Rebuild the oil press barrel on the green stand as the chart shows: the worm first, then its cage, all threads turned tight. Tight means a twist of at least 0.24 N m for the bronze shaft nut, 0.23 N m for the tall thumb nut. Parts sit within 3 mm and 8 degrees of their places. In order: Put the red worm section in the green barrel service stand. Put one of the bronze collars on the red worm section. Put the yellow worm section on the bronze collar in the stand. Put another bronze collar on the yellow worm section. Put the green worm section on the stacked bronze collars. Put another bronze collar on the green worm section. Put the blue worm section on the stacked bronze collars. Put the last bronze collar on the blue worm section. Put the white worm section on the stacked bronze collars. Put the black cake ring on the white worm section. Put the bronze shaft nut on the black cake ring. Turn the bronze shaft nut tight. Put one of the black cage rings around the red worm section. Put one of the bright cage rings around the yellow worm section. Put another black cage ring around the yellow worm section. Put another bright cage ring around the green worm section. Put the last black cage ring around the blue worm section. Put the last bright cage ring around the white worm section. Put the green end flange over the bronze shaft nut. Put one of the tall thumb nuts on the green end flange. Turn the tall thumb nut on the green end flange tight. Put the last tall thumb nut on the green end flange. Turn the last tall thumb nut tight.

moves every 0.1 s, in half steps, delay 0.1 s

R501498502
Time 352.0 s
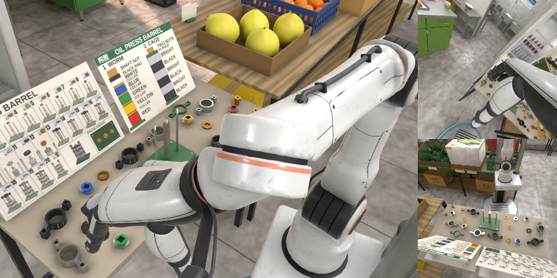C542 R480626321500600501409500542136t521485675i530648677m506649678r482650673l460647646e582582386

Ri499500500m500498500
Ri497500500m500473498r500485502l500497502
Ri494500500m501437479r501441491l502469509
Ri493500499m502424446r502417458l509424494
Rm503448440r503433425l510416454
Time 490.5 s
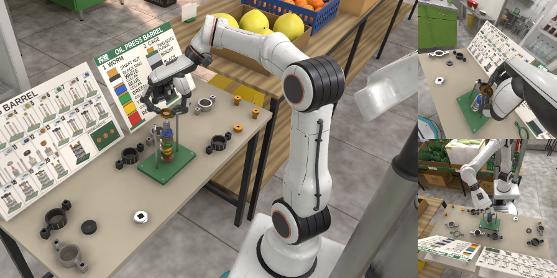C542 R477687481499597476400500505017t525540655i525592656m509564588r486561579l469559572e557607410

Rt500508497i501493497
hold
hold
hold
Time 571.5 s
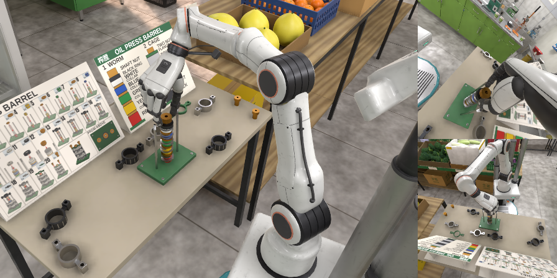C542 R477689481500600500440500420021t521537677i522597678m509562605r486557594l470555584e547612423

R502498499500504500500t500505500i500493500
Rt500505499i500494499
R501500497500506500500t501515496i502485496m500500497r500500497l500501498
R501500497500518500500t503525492i504476491m500500495r500500496l501500496
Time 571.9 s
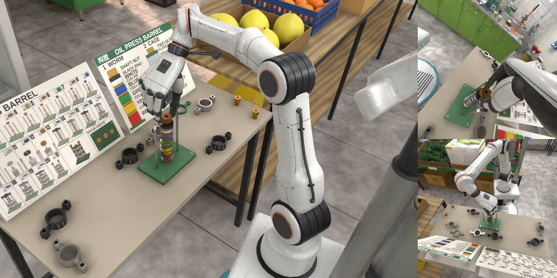C542 R477689481500600500438500422016t521540677i521593679m509562605r486557594l470555584e547612423

R502498499500536500500t503528491i504473491r500500496l501501496
R502498499503552501500t504529491i504473491m500500495r500500496l501501496
R502498499503566501500t503529491m500500496r500500496l501501497
R502498499501572502500m500500496r500501496l500501497
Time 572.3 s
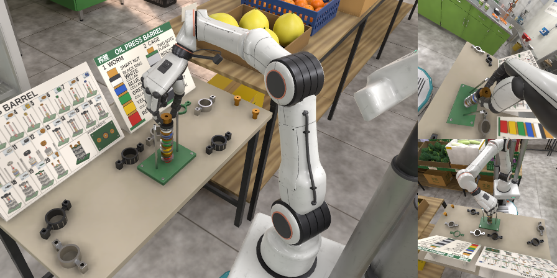C542 R477689481501600500417501444014t522541677i522591678m509562598r486557588l470557579e553608414

R502498499502572504500m500500496r500501496l500501497
R502500499503572503500m500500496r500501496l500501497
R501500497504572500500m500500496r500501496l500501497
R502500499504570500500m500501496l500501497
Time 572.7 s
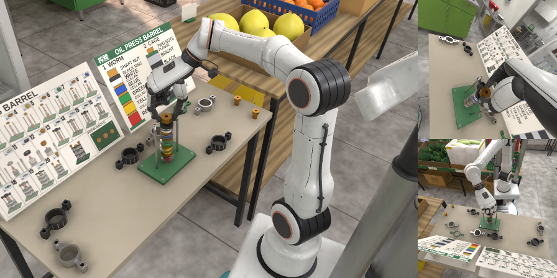C542 R477689481501600499400501495014t522541676i522591678m509562593r486558583l470558575e562605400

R502500499503566501500r499502498
R502500499503560501500m500502498r499502498
R502500499504556500500
R502500499504552498500
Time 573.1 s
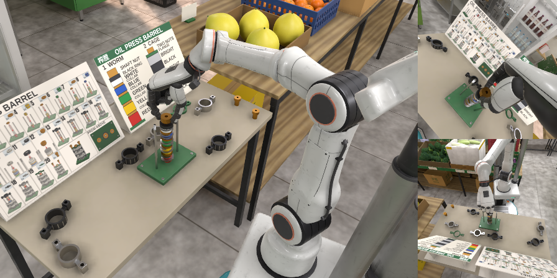C542 R477689481500600499409501541015t522541676i522591678m509564590r486560580l469559572e568604389

R502500499502548499500
R502500499502546499500
R502500499502544499500
R502500499502544499500
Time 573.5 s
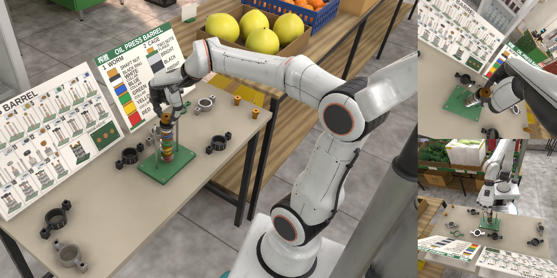C542 R477689481500600499430500571015t522541676i522591678m509564589r486560580l469559572e572605386

R502500499501548497500
R502500499501552497500
R502500499501554497500
R503500501501558497500
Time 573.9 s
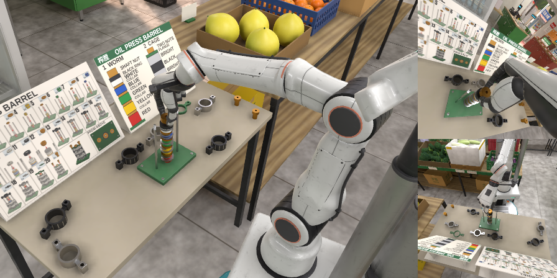C542 R477689481499600500460500592015t522542676i522592678m509564589r486560580l469559572e572604387

R503500501501566497500
R503498501501572497500
R501498502499572498500
R501500502499572498500
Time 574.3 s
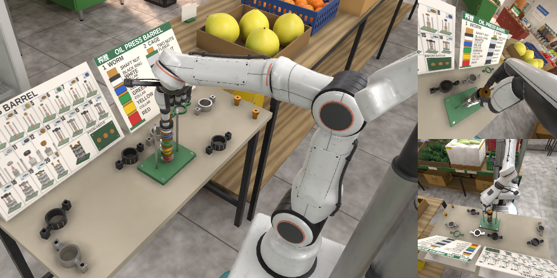C542 R477689481499600500509500600015t523541677i522591678m509564589r486560580l469559572e564604394

R503498501499572498500
R503498501498572496500t499528491r500502499
R501498502497572497500
R503498501497572499500
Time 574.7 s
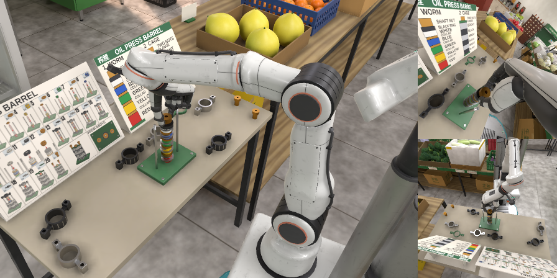C542 R477689481500600501559500581015t523541677i522591678m509564589r486561579l469559572e549607402

R503498501497572499500
R503498501497572499500
R504498500497572499500
R504498500497572499500
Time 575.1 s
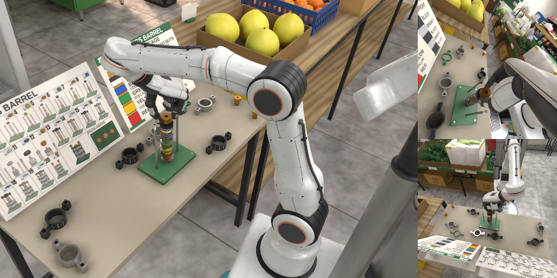C542 R477689481500600501592500538015t522541677i522591678m509564589r486561579l469559572e535612411

R503498501497570499500
R503498501496564500500
R504498500496554502500
R504498500498534501500
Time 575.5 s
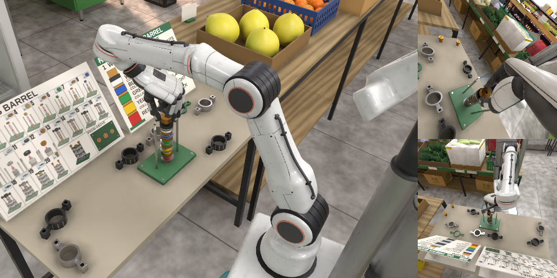C542 R477689481501600501599500489015t521541677i522591678m509564589r486561579l469559572e527619420

R502498499498514501500
hold
hold
R504498498498500501500t501519495i502482495
